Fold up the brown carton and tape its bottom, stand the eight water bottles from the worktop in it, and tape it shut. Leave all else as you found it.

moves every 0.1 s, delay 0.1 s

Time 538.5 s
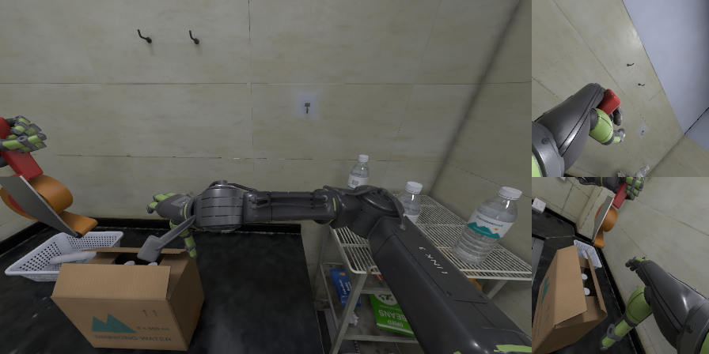C525 R445574333465591524426458552096t515469612i521624612m504624613r487625610l471620589e554554324 L379516348593477527534532412000t502480623i519469590m506462566r491467563l480467561e373540245 E486526

R503499499 L505497498
L505497498500500502500
L504497498
R502499499
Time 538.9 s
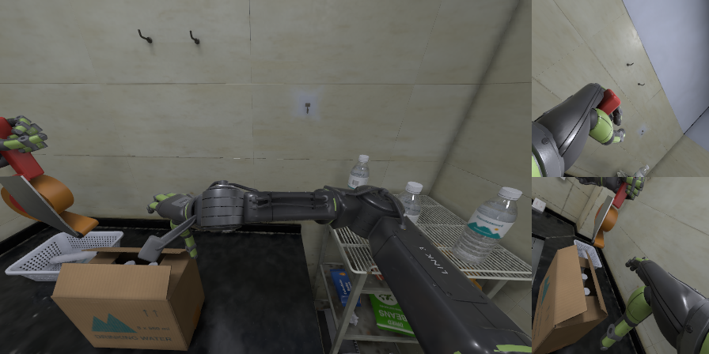C525 R445574333465591524426458552096t515469612i521624612m504624613r487625610l471620589e555554324 L380516348594477527533532412000t502480623i519469590m506462566r491467563l480467561e373540245 E486526

hold
B499501499
B495508496
B488520490
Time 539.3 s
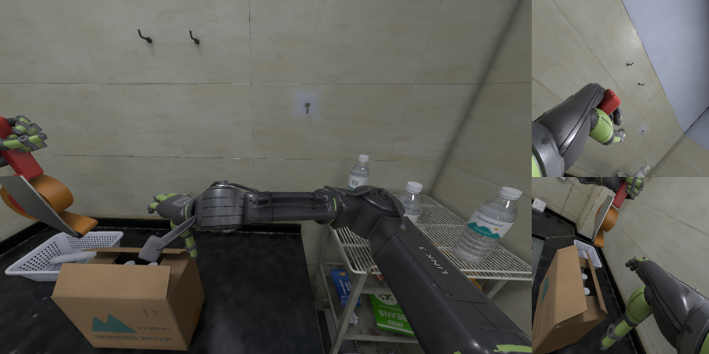C525 R445575333465591524426458552096t515469612i521624612m504624613r487625610l471620589e554554323 L380516348594477527533532411000t502480623i519469590m506462566r491467563l480467561e373540244 E486526

B481533484
B476542480
B474547479
B474546479
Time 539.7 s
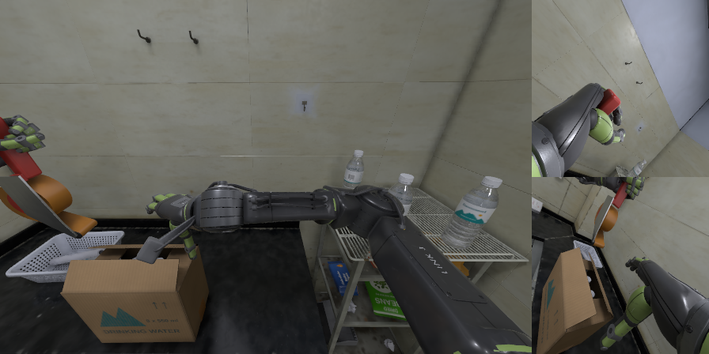C526 R445574332465591524426458552096t515469612i521624612m504624613r487625610l471620589e552554321 L380516347594477527533533412000t502480623i519469590m506462566r491467563l480467561e370540242 E486526

B477540481
B482530484
B490518490
hold
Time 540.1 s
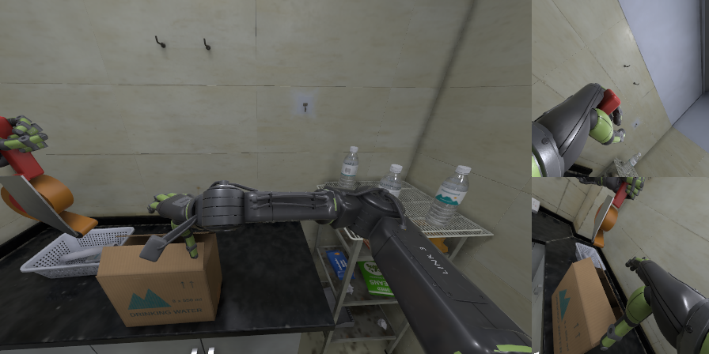C525 R447575334466591524425458552096t515469612i521624612m504624613r487625610l471620589e557555326 L381516349593477527534532412000t502480623i519469590m506462566r491467563l480467561e375540247 E486526

hold
hold
hold
hold
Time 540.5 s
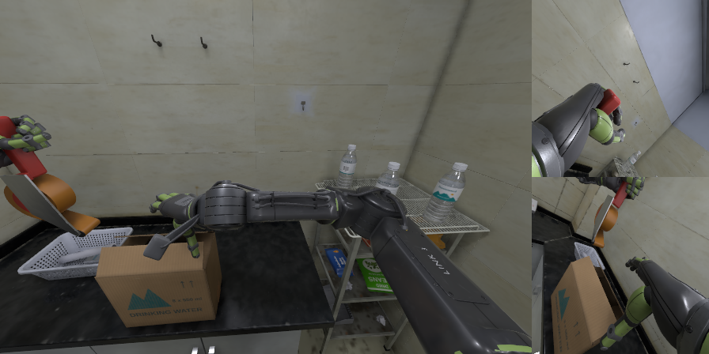C526 R446575333465591524426458552096t515469612i521624612m504624613r487625610l471620589e554554324 L381516348594478527533532411000t502480623i519469590m506462566r491467563l480467561e373540244 E486526

hold
hold
hold
hold
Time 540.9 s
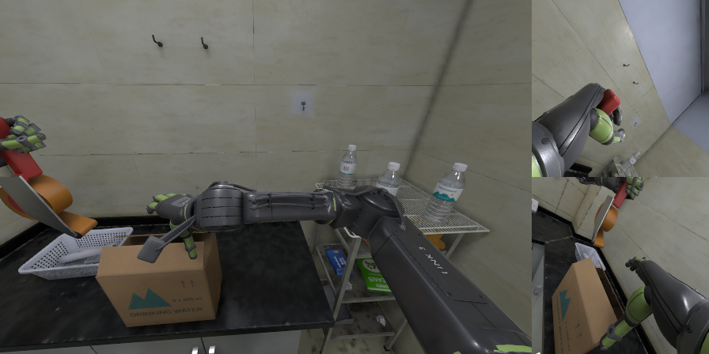C525 R446574333466591524426458552096t515469612i521624612m504624613r487625610l471620589e555554325 L380516348593477527534532412000t502480623i519469590m506462566r491467563l480467561e374540245 E486526

hold
Rt503502501 L502498498
Rt526516506i502505497m500504500r500501500
Rt554548503i503510493m500509499r499505498l498500500
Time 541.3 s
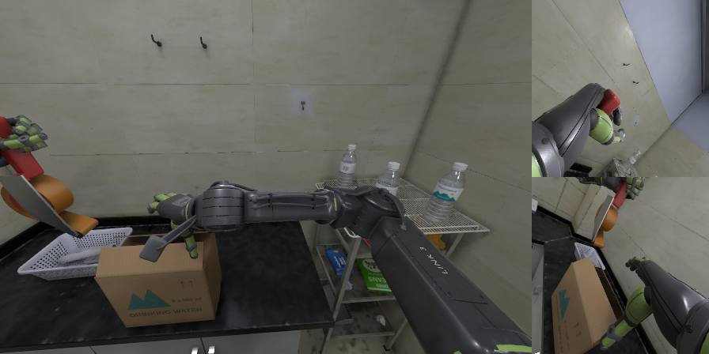C525 R446575333465591524426458552096t517470613i521624612m504624613r487625610l471620589e554554324 L380516348594477527533532411000t502480623i519469590m506462566r491467563l480467561e373540244 E486526

Rt561578486i505513490m501522494r498510495l495501499
Rt535594466i504510492m501523489r496516490l492501498
Rt490588459i503507493r496514490l492501498
Rt473556471i501505495l494502497
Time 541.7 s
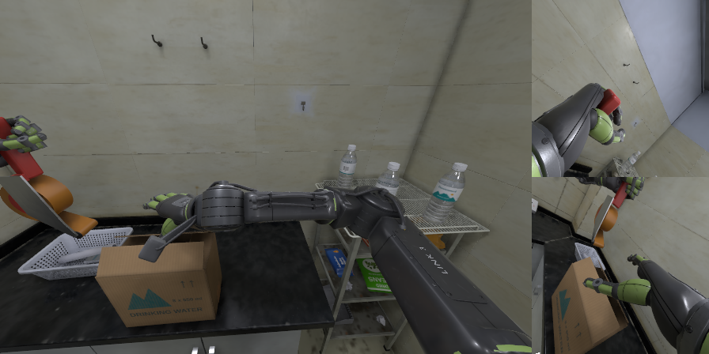C525 R446575333465591524426458552065t586564592i526639601m504650605r484640602l464621588e555554324 L380516348594477527534532412000t502480623i519469590m506462566r491467563l480467561e373540245 E486526

Rt475524491i500504496m500502498
Rt488507500m500501500
Rt494502501 E506501
E527506
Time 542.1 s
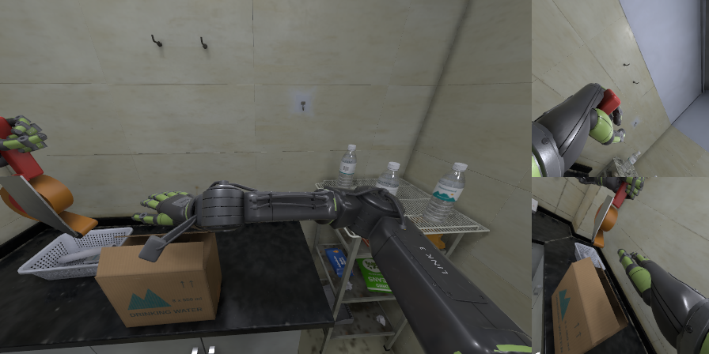C525 R446575333465591524426458552031t558603575i526644597m504653602r482644598l460623585e555554324 L380516348594477527533532411000t502480623i519469590m506462566r491467563l480467561e373540245 E486526

Rt496502500 E559513
Rt495502500 E591520
Rt499501500 E609524
E609524
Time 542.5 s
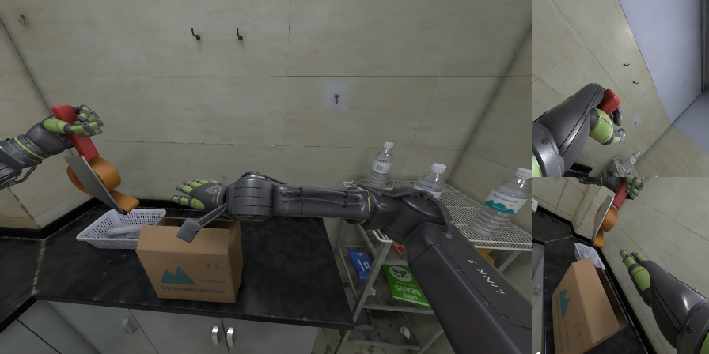C529 R474573344473591532442458569028t553605575i526644596m504653602r482644598l460623585e578553307 L415515375597477502509532406000t502480623i519469590m506462566r491467563l480467561e382539277 E501529

E588520
Rt501500500 E555512
hold
hold
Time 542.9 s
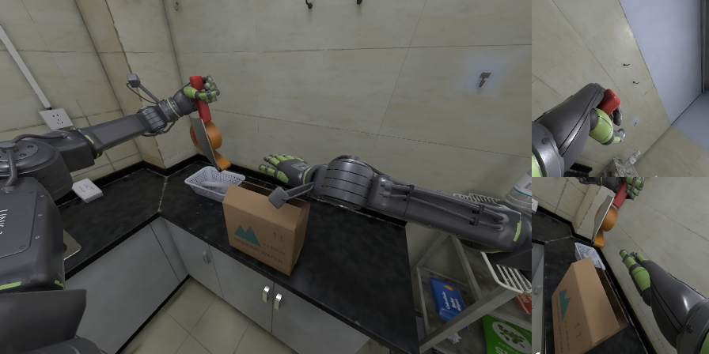C533 R516572346486591540470458585029t556604575i526644596m504653602r482644598l460623585e600551275 L471513396592477468476532409000t502480623i519469590m506462566r491467563l480467561e406537316 E522533

Rt501500500
Rt499500500
Rt501500500
Rt499500500
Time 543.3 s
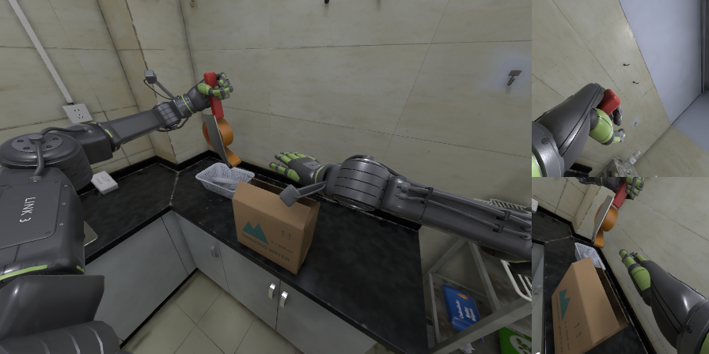C534 R518572345487591540471458586030t557603574i526644596m504653602r482644598l460623585e601551274 L475513396591477466474532409000t502480623i519469590m506462566r491467563l480467561e408537317 E523534

R501500499t501500500
R502506500t499500500
R503515502t499500500
R504527505t498501500
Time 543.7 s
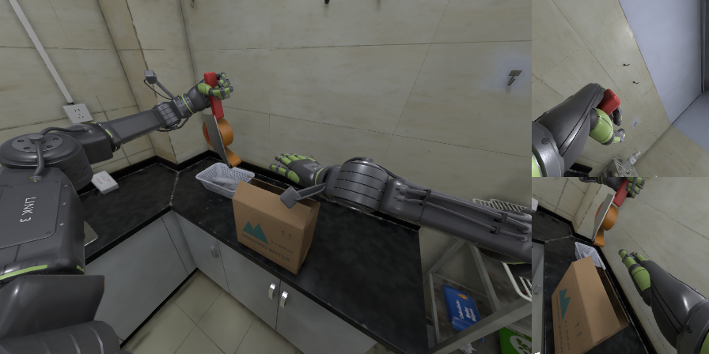C533 R519575346487591540471458586030t558603574i526644596m504653602r482644598l460623585e601554274 L475513396591477466474532409000t502480623i519469590m506462566r491467563l480467561e408537318 E523534

R506536508
R507539510t499501500
R506537509t499501500e499522499
R505529506
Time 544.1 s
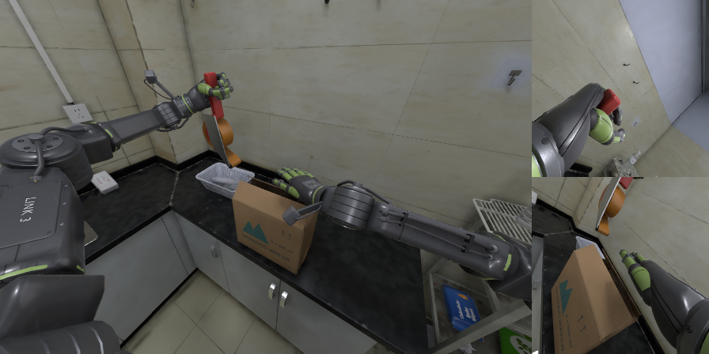C534 R521591351487591540471458586029t556604574i526644596m504653602r482644598l460623585e601564273 L475513396591477466474532409000t502480623i519469590m506462566r491467563l480467561e408537317 E523534

R503517503
R502507501t501500500
hold
hold
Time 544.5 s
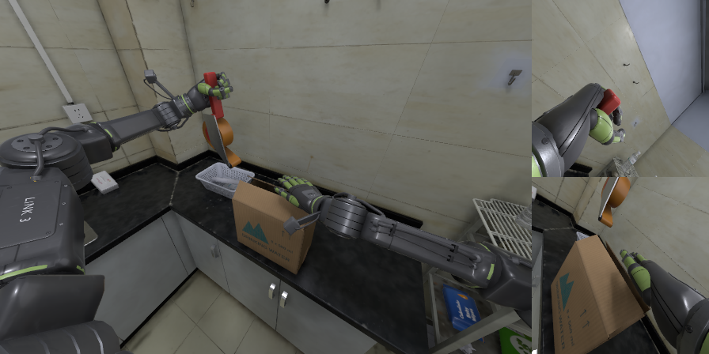C534 R522597352487591540471458586029t556604574i526644596m504653602r482644598l460623585e601567273 L475513396591477466474532409000t502480623i519469590m506462566r491467563l480467561e408537317 E523534

hold
Rt499500500
hold
R501498498t499500500
hold
Rt499501500
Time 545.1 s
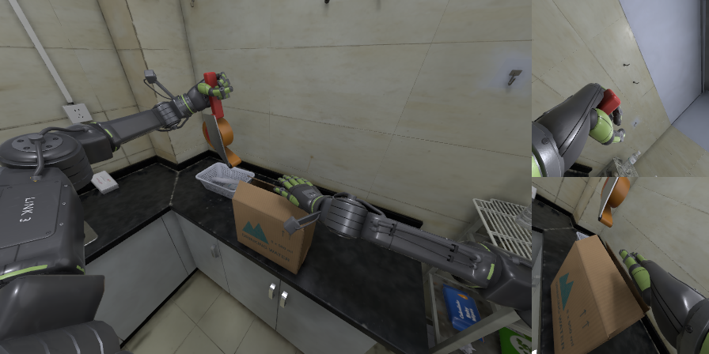C534 R522596352487591540471458586030t556604574i526644596m504653602r482644598l460623585e601567273 L475513396591477466474532409000t502480623i519469590m506462566r491467563l480467561e408537317 E523534

hold
Rt501500500
L501499497
R501504499 L503506497500499502500
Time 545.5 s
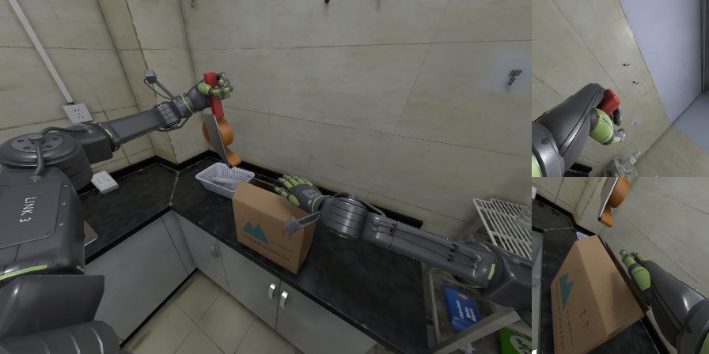C534 R522596352487591540471458586029t556604574i526644596m504653602r482644598l460623585e601567273 L475513396591477466474532409000t502480623i519469590m506462566r491467563l480467561e408537317 E523534

R501510499t499500500 L505516498500498502500
R501519499500501500500t499500500 L509529498500497503500
R501524499 L511538498500496504500
R501525499501501500500 L511541498499496503500
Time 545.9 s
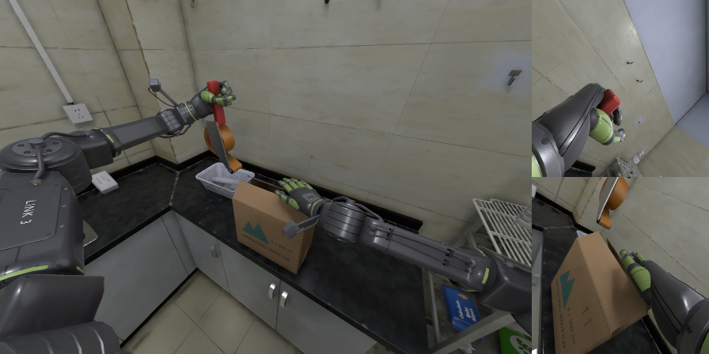C533 R522603353487591540472458586029t555604574i526644596m504653602r482644598l460623585e601572272 L477523397593479469477531408000t502480623i519469590m506462566r491467563l480467561e405541317 E523534

R501523499501501500500e497515498 L509539497499497502500
R501521498e497513498 L508535495
R501520498m500499501e497512498 L506531495
R500523497499500500500m500498502e496514498 L506527495500500501500
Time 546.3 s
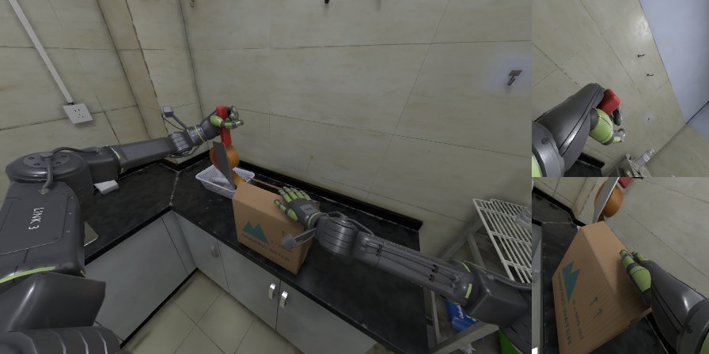C533 R523612353487590542473456586032t555604574i525646593m504655600r482644598l460623585e600579271 L481541396594480473479529407000t502480623i519469590m506462566r491467563l480467561e405548318 E523534

R499525496i503498503e496514498 L508522493
R499525496i504495507m500497504e496513498 L512514491500500501500
R500524497i503493509m500497504l500501499 L513506491500500500500
R500520496i504491511m499496505 L513501490
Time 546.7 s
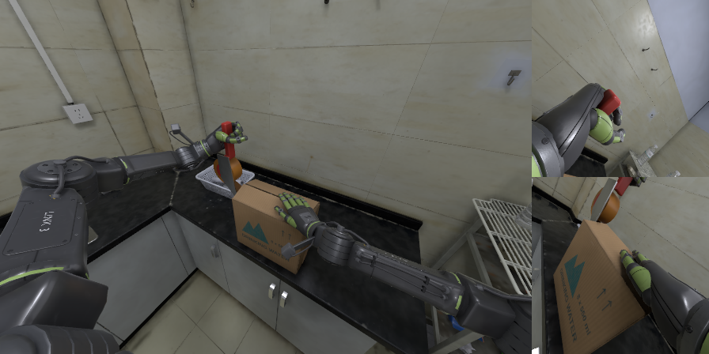C533 R523619354487589543474455585034t555604574i525649590m505656598r482646595l460624584e599584269 L484550394594480473480529407000t502480623i519469590m506462566r491467563l480467561e405550318 E523534

R500516496t499500501m499495506l500500499 L513499491498500499500
Rt501499502i505493508m499494507r500498503l501499501 L511497492497500497500
Rt500499502i505492509m499494507r500497504 L509497494497501496500t499498500i500499500m500496497r499496496
Rt501499502 L508497495496501495500t498497500i500498500
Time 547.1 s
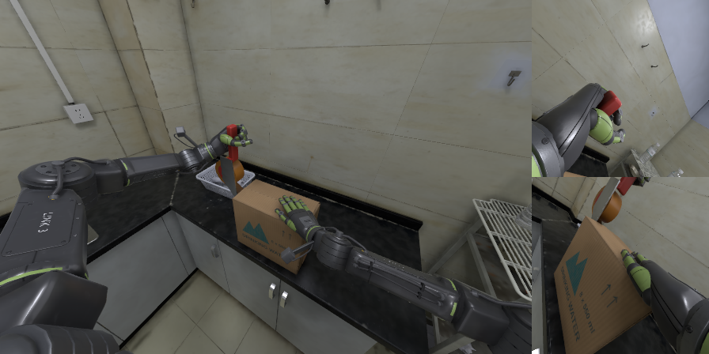C533 R523621354486589544474454585030t555605573i525645594m505655600r482647596l460624585e599586269 L487551392595482474480530407000t502480623i519469590m505463567r490467563l479467561e405551318 E523534

Ri505492508m499494506l501499501 L508496496i500497500r500497496
Rl500500499 L506496496i500498499m500497494r501497494l501498496
Rt501498502i506493507r500497503l500500499 Lt499497500i500498499m501498493r502497493
Rt501499502i505493507m499495506 Li500498499m501499491r502498492
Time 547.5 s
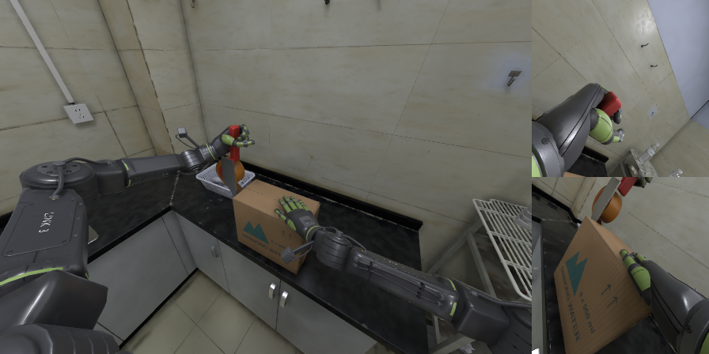C533 R523621354486589544474454585029t556604574i527643597m505654601r482645597l460623586e599586269 L488551392595482474480530407000t500478623i519465590m505462568r491467564l479467561e405551318 E523534

Rm499494506r500497503l501500498
Rt500499502m499495506l500501497
Rt501499502l500502496 L503494497m501497496r499497496
Rt500499502l500502495 L503492497i500498500
Rt501499501i502494507l500503495 L502489498496500495500i500497500m501497495
Rt501499502l500503494 L501487499t499497500m502498494
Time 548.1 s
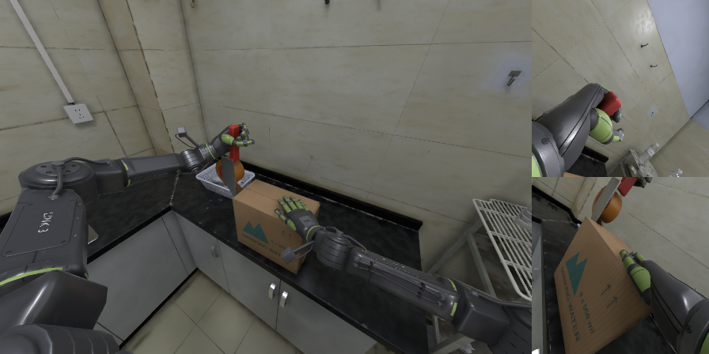C533 R523621354486589544474454585029t556604575i528643597m504654602r482645597l460623585e599586269 L488550392595481474480530407001t500478623i519462590m505462569r490467564l479467561e404550318 E523534

Rt502498501r501497504l499502497 L501485499497499496500t498497499i500498499m502498492r501497494
Rt502498501i502495506l499501499 L502484498t497497499i500498499m502499491r502497494
Rt498500501i502494507 L504483497
Rt494501502i501492508 L505483497
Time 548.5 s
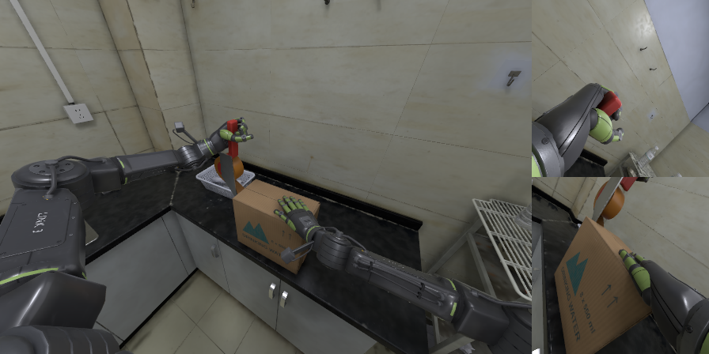C533 R523621354486589544474454585031t558603574i528644597m504654601r482645597l460624584e599586269 L487545392595481475482530406001t499477622i519459589m506463568r491467564l479467561e404549317 E523534

Rt496500502i501494506r502497503 L508483495498500498500
Rt501499501i501491509m500495505 L510484493
Rt503498501i501494506m501495505 L515487490499501499500e501496500
Rt504498501i501495505m500494506r501497504 L520490486500501501500e502494501
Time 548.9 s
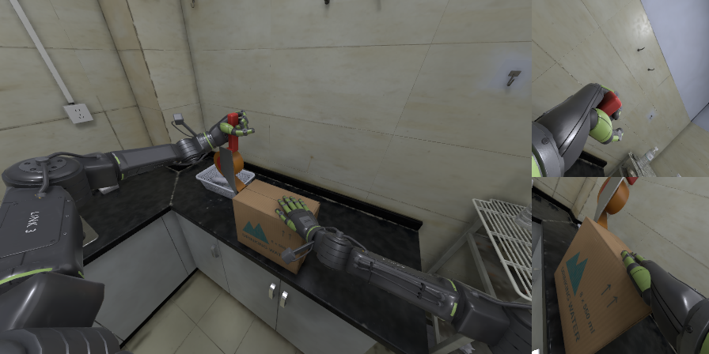C533 R523621354486589544474454585029t553604575i528643597m504654602r482645597l459625583e599586269 L489540391595483475481531407001t498477622i519459589m506463568r491467564l479467561e403546317 E523534

Rt502499501i500495505m500494506 L526493483500501501500e502496501
Ri500494505 L529495481500501501500m499497496r499497496e502498501
Rt503498501r501496504 L530498480499501501500i500498499r499497495e503502503
Rt504498501i500494506 L530500481498500500500m499497495r499498494e503503503
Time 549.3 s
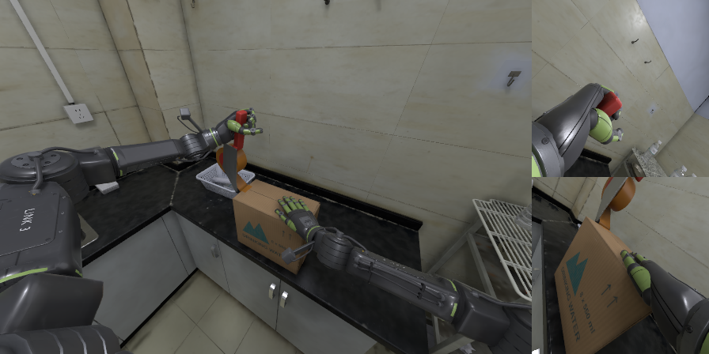C533 R523621354486589544474454585029t554605574i528643596m504654601r482646597l459625583e600586269 L498539386596494474478535409002t498477622i519459589m505463569r490467564l479467561e404544317 E523534

Ri500495505 L523502486497500498500t499497500i501497500m500498493r500498493e504504504
Rt504498501 L517500489496501496500t498496500i501497500m502499491r501498492e504504504
Ri499495506m501494507 L511499493495500495500t498496499i501497499m504500489r503498491e502507503
Le501509503
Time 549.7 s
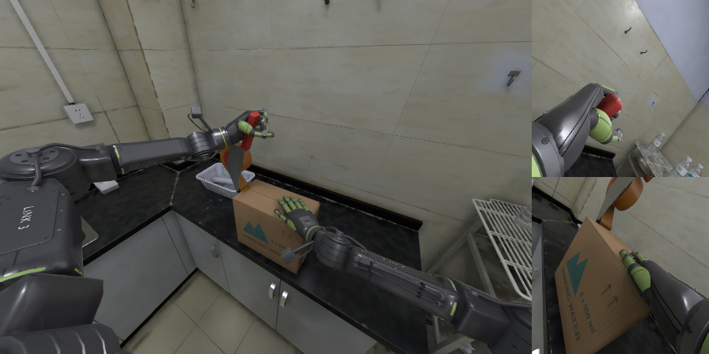C533 R523621354486589544474454585029t556604574i527643596m504654601r482645597l459625583e599586269 L505539381596500474475536410003t496477622i520455588m504463570r490467564l478467561e405542317 E523534

Rr502496504
Ri499494506 L502505501495500494500m498496497r498496497
Li500498499m497495498
Rt501498502m501493507r502496505 Lm496495498r497497497
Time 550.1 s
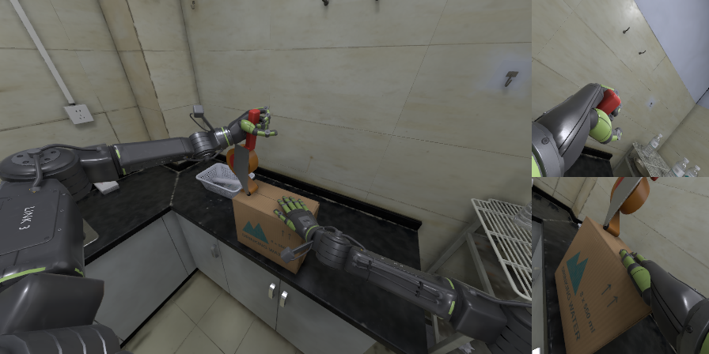C533 R522621355486589544474454585030t557604574i527643597m504654602r482645597l459625583e599586270 L506538381596497474476536410003t496475622i520453587m506462567r491466563l480467561e404543318 E523534

Ri499494507 L501507501i501497499m497496497r497497495l500498496
L503507500497499497500t498498499m499497494r498498494
Rt501499501 L505507500498499498500t498497499i501498499m502499492r499498492
Rt500499501 L508508499499498498500
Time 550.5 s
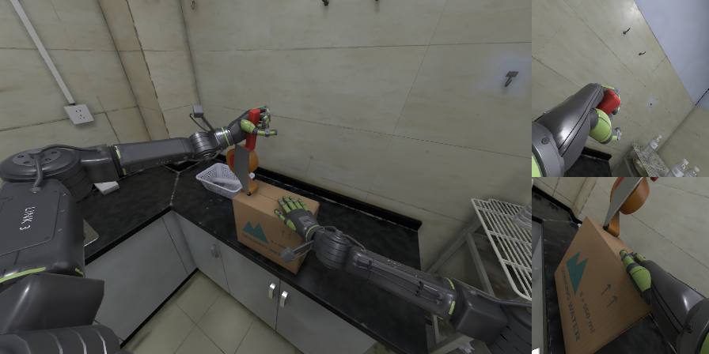C533 R522621355486589544474454585030t556604574i527643597m504653602r483645597l459625583e599586270 L507538381597497474477536409005t496474621i521450586m503460567r489465563l479466561e404544318 E523534

Ri498495506r501496504 L511508497500497499500
L516508494500498500500i500499500m502499496r501497495
Ri498496505 L520508492501499501500i500498499m503498494r502497495e506508506
Ri498495505 L525509489501499502500i501497499r503497495e508507507
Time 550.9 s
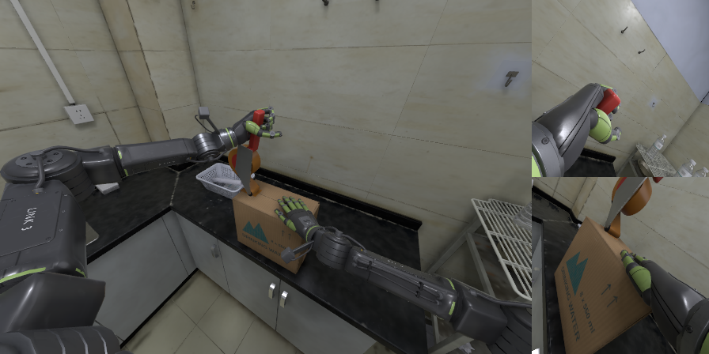C533 R522621355486589544474454585029t554604574i527644597m504653602r483645597l459625583e599586270 L512539379597502477479539410005t495474621i522448585m505460567r490465563l480466561e406545319 E523534

Rt503498502r501496505 L528510486501500503500m502498493r502497494e508508507
Rm501493507 L529511484502500503500i501498499m501499492r500498493e509511508
Ri498495504 L527511485501500503500i501498499m500499491r498499492e509513508
Rt502499502i498495505r501496504 L521510488500500502500e508512507
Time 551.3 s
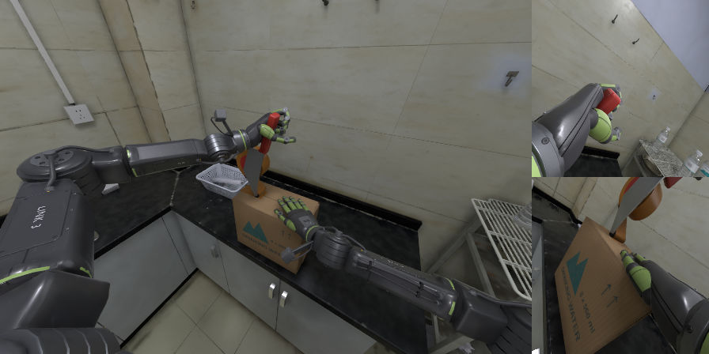C533 R522621355486589544474454585029t555604574i527643597m504653602r482645597l459625583e599586270 L523542373597511479476542413007t495474621i523445584m507460566r492465563l480466561e409546322 E523534

L514508492499500500500e507511506
Rt502498501i499494506m502494507 L507506497e504511504
Ri499495505 Le503509503
hold
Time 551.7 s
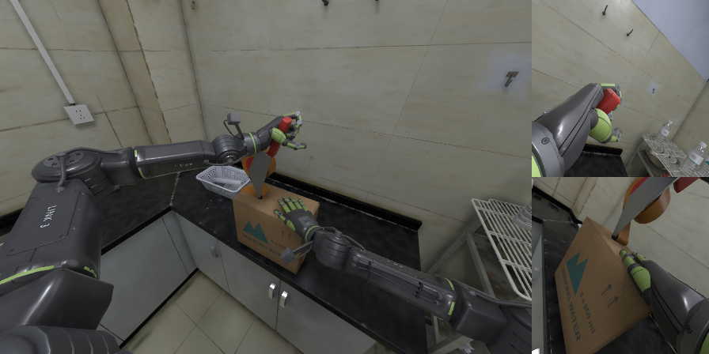C533 R522621355486589544474454585029t555604574i527643597m504654602r482645597l459625583e599586270 L528543370597516479474543414008t495475621i523444584m506461566r491466562l480466561e410547323 E523534

Rt504498502i499494506
R501512497t505497502r501496505
R502509498t504498502i498494506
R503504499496499498500t501499502 Li500499499m499498497r499497496
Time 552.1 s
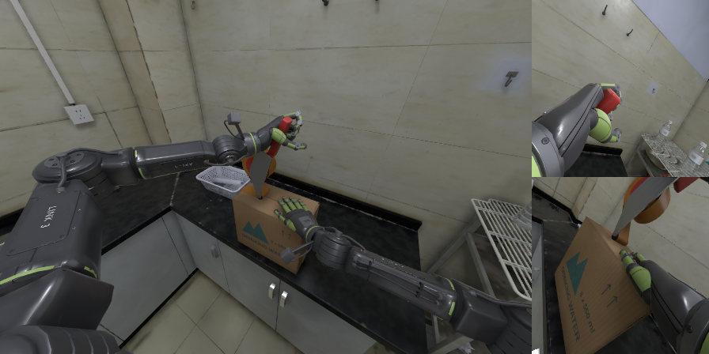C533 R522621355486589544474454585030t557603574i527643597m505653602r483645597l459625583e599586270 L528543370597516479474543414009t494476621i523443584m506461566r491466562l480466561e410547323 E523534

R504497499496497498500i498494506r501496503 Li501498499m499497497
R505491497496497498500t499500501r500497503 Li501497499m499496496
R505490488497498499500t498501499i498495505m501495505 Li501498499m499497495r499497495
R504491479498498500500t498502499i499498503m500496504r499501499 L500505500i501498499m500498493r499498494
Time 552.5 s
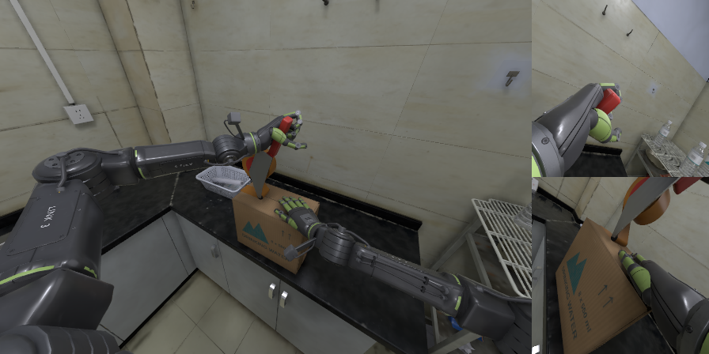C533 R524618353486590541470457585026t557602576i525638602m506649607r483642601l459625583e601581269 L528543369597516479474543414010t495474621i524441583m505459567r490465563l480466561e410547322 E523534

R503494471i500500501m499500500r499503497e514497489 Li501498499m501499491r499498493
R503497466i502505495m499505495e514500487
R503499464t498501500i502506494m499506493r500502498e513504485 L502505500m501500497r500497495
R503501466t501500500i501505495e511506485 L504505500497500498500i501498499m501499496
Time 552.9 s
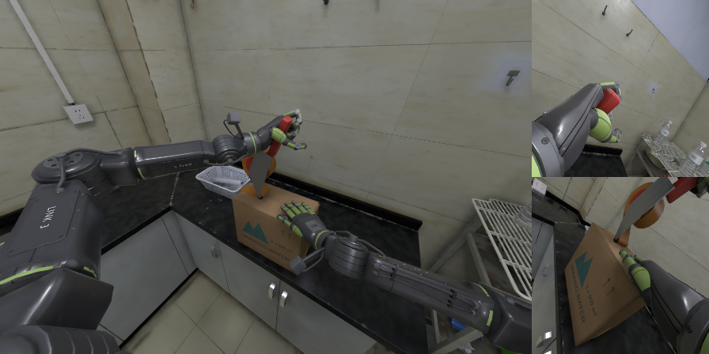C533 R525616341485590540469457585026t555604575i526640601m505650606r482644598l459625583e607582263 L528543369597516479474544414012t495476621i525439581m505460566r490465563l480466561e410547322 E523534

R502505472t500500499e508507487 L510507496499499499500m501498495r500497494e507516505
R501508480t501500500i500501499 L517508492500498500500i501498498m500498493r500498493e508517507
R501510489i500500499 L521509489501499501500i501498498m500498492r500498492e511504507
R501510495 L522510488501499502500i501498498m500499491r499499491e514486506
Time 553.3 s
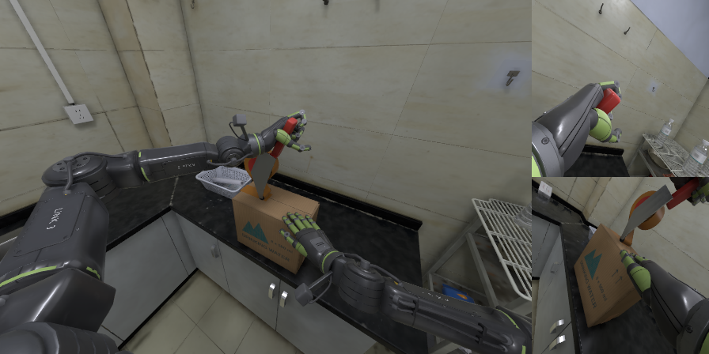C533 R525619330485590540469457585030t556604574i527644597m505653602r482645598l459625583e610585259 L532544367596520481474546415014t495476621i526436580m506460566r491465563l480466561e413550324 E523534

R501510498t499500500r500500499 L523510488501498502500
R501510498m500499502r500499500 L526510486501498502500
R501510499i500499501m500498503r500497503 L529511483501499502500
Rr500496505l500499501 L530511482501499502500
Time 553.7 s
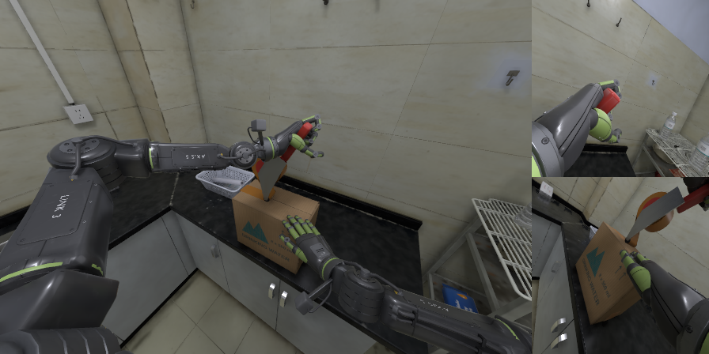C533 R525622330485590542469456584032t555604574i527645595m504657597r482648593l459626582e610588257 L542547362595527484472548417015t494477621i527435579m505460566r491466562l480466561e421536326 E523534

R501507499m501496506r501495506 L530511482500499502500
Ri499499502m501495507r501495507l501498502 L529510482500499502500
Ri499498503r501494508l501497504 L526509484500500501500
Rm501494507l501496505 L520507488500500500500
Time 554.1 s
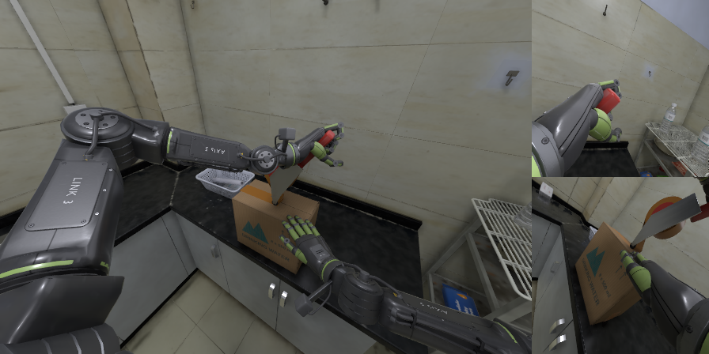C533 R525622330485589543469455584032t555604574i527645595m504658597r482648593l460626582e609588257 L554551355593535486469549419014t494476621i527435579m505460566r491466562l480466561e433526326 E523534

Ri499498503m501494507l501496505 L513506492
Rl501495505 L506504495
Ri498498502m500493508r501494507l501495505
Ri498496505m500492509r501494508l501495505
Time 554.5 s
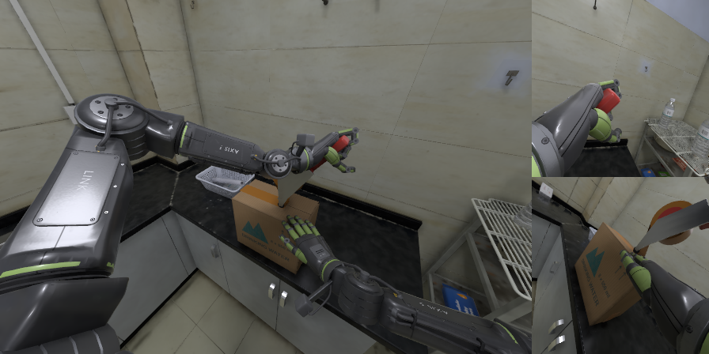C533 R525622330485589543469454583031t555604574i528644597m504656598r482647594l460624583e609588257 L559552352592538486468550420013t495475621i527435579m505460566r491466562l480466561e437524326 E523534

Ri498497503m500491509r501493508
Ri498498502m501491509r501494507l501497504 L501502499
R498509498i498500499m501491509 L504504496498500498500
R496509498l501497504 L509506492499501499500
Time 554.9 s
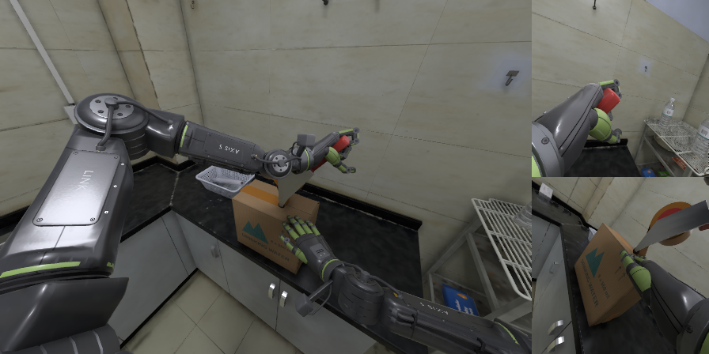C533 R525621330485589544469454583028t555604574i527640602m504655600r482646596l460623584e609588257 L559552352592538486467550420014t495476621i527435579m505460566r491466562l480466561e438523326 E523534

R492508499495502500500i498503495r501494506l501496505 L516508485500502500500
R488508500i498503494m502491510 L522510481500503502500
R485508500495501499500i498504494m502491510r502493507 L525511478500503503500
R484508500i499503494m503491510r503493507 L525512479501503503500
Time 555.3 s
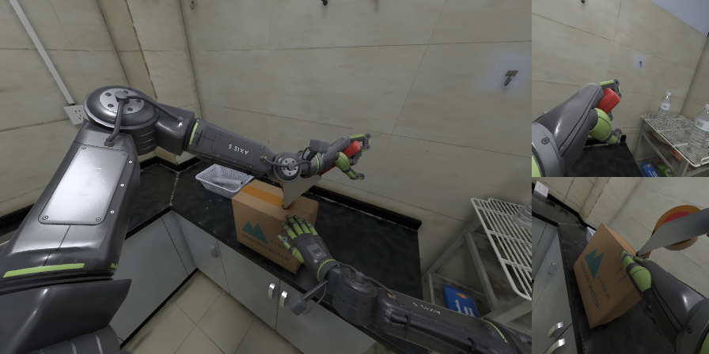C533 R522621331486588545472453584029t555604574i526641600m502654601r480645597l459623586e605591260 L566556346588544484461550423014t495476621i527435579m505460566r491466562l480466561e447519325 E523534

R485508499i500502497m504491509r504493507l503497503 L524512481501502502500
R489508499i501500501 L523511483501500502500e536491493
Ri501498503m505492508r505493507 L522511484500500502500e536491490
Ri501499502r505494506 L521510485500500502500e532495492
